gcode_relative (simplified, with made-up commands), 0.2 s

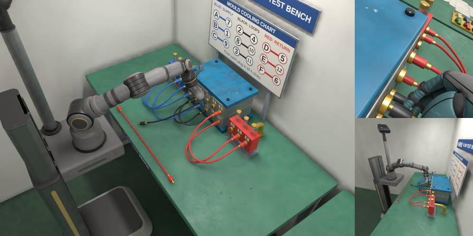R 619 -65 132, 31 15 -94, -13 -97 -20, 10, tips 13 29 104, 20 52 105, 6 51 105. Base. Camera -91 -957 1190, 37 59 -72, 84 -54 0

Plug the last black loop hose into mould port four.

G91 G1 X4.1 Y1.3 Z0.4 A0.3 B-0.1 C-0.5 S0.0
M100 (thumb) -2.7 -0.4 -0.1
M100 (index) 0.5 1.9 0.8
M100 (middle) -0.5 -1.8 -1.8
